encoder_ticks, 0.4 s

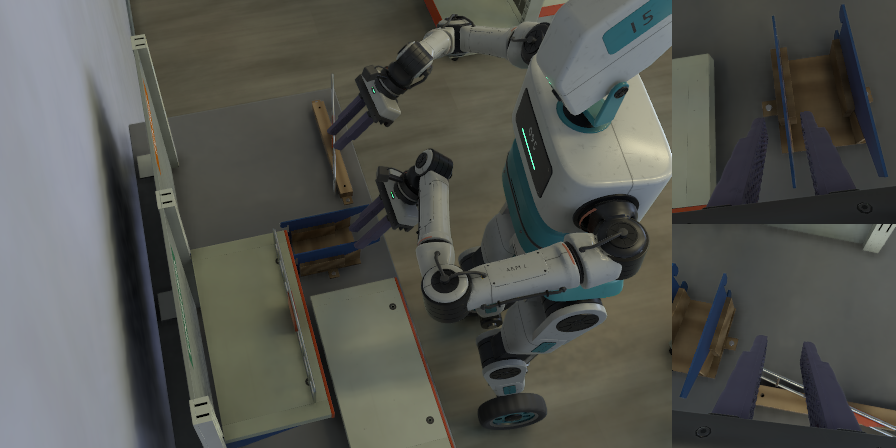R joints 33 48 -27 132 -137 91 39, 496 -215 999, 63 15 -76, 21 -98 -1, 34. L joints 79 9 -97 108 -136 97 108, 467 -2 912, 57 9 -82, 15 -99 0, 34. Torso joints 391. Base. Camera 637 831 2341, -7 -52 -85, -99 10 2
2421,2592,1736,3553,485,3078,2489,34,2946,2155,944,3277,496,3149,3279,34,391,0,0,2048

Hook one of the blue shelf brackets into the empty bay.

2420,2593,1736,3553,486,3077,2489,34,2927,2167,926,3251,470,3105,3264,34,391,0,0,2048
